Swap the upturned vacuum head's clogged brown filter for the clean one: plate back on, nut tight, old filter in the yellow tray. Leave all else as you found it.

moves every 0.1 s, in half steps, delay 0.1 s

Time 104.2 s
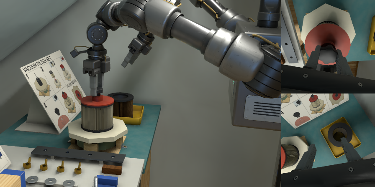C518 R489580604450584522540500591061e551496635 L464595548500600500558500581035e501516497

L501500498500614500500
L501500498500618500500e508480499
L500500497500616500500e503494500
L500500497500616500500e500500500
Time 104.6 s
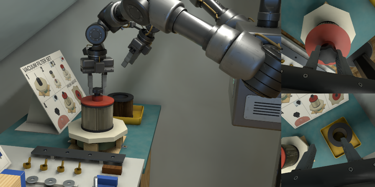C518 R489580604450584522541500591061e551496635 L464595548500600500600500503035e503511497

L498500499500618500500e500502500
L498500499500618500500e500502500
L498500499500618500500e502500501
L498500499500616500500e501498498
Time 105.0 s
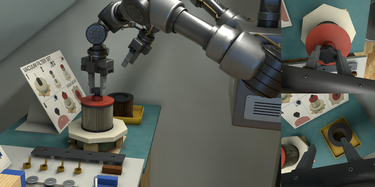C518 R489580604450584522540500591061e551496635 L464596548500600500576499435035e504512498

L498500499500616500500e500500497
L497500500500618500500e500502497
L497500500500618500500e500502500
L497500500500618500500e500500497
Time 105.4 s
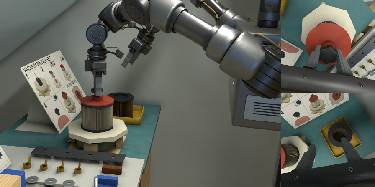C518 R489580604450584522540500591061e551496635 L464596547500600499504499400035e504512498

L497500500500618500500e500500500
L497500500500618500500e498502499
L497500500500618500500
L496500502500618500500e501498498
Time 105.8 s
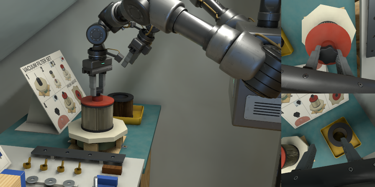C518 R489580604450584522540500591061e551496635 L464596547500600499421499439035e504511497

L496500502500616500500e498504499
L497500503500616500500e498504499
L497500503500618500500e500502500
L499500502500618500500e500500500
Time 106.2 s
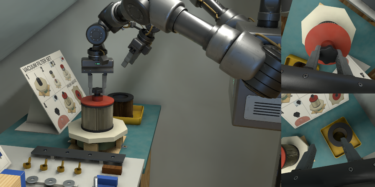C518 R489580604450584522540500591061e551496635 L464596547500600500400500507035e503511497

L499500502500612500500e500500500
L500500503500602500500e500500500
L500500503500574500500
L500500503500538500500
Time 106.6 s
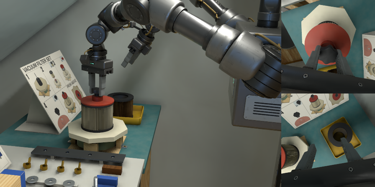C518 R489580604450584522540500591061e551496635 L464596547500600500430500571035e503511497

hold
hold
L500500503500500500519
hold
